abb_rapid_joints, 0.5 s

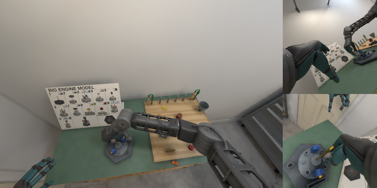R joints 61 12 -81 86 80 -57 -33, 431 139 69, 1 0 -100, -16 99 0, 10, tips 15 28 124, 15 62 125, 7 45 63, -10 43 55. L joints 93 132 -137 126 11 40 38, 299 376 150, 64 -42 -64, -55 34 -76, 96, tips 15 12 123, 21 -106 124, 4 -106 125, -13 -107 122. Torso joints 503. Base. Camera 235 -9 721, 62 -8 -78, -12 -99 0
T_ROB_R: MoveAbsJ [60.6,12.1,-81.4,85.9,80.0,-57.2,-33.3], vmax, fine, tool0;
T_ROB_R: g_MoveTo 10.0;
T_ROB_R: Set_thumb [15.0,28.4,124.1];
T_ROB_R: Set_index [15.3,62.1,125.2];
T_ROB_R: Set_middle [6.9,44.7,63.2];
T_ROB_R: Set_ring [-9.8,42.8,55.4];
T_ROB_L: MoveAbsJ [92.7,131.6,-137.1,125.9,11.4,40.3,38.1], vmax, fine, tool0;
T_ROB_L: g_MoveTo 96.0;
T_ROB_L: Set_thumb [15.1,12.0,123.1];
T_ROB_L: Set_index [21.1,-105.7,124.2];
T_ROB_L: Set_middle [4.0,-106.2,125.3];
T_ROB_L: Set_ring [-12.5,-106.9,121.5];
Set_torso [502.8];
Set_base [0.0,0.0,0.0];

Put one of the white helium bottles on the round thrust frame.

T_ROB_R: MoveAbsJ [61.2,12.5,-81.0,86.7,80.3,-58.0,-32.8], vmax, fine, tool0;
T_ROB_R: g_MoveTo 29.7;
T_ROB_R: Set_thumb [14.7,13.7,124.3];
T_ROB_R: Set_index [15.2,78.5,125.4];
T_ROB_R: Set_middle [6.9,44.2,66.7];
T_ROB_R: Set_ring [-9.8,41.8,59.4];
Set_base [-0.2,0.0,0.0];
